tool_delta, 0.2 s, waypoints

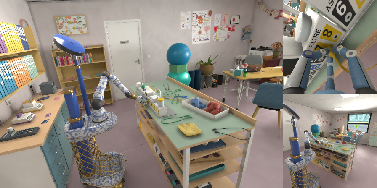R 4 749 1648, 80 56 23, -54 83 -17, 10, tips 0 -9 144, 13 6 146, -13 9 146. Base. Camera 1660, -3 36 93, 100 8 0

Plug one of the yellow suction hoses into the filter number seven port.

R500497504500500500510t500520486i468485475m532479474 B500500500
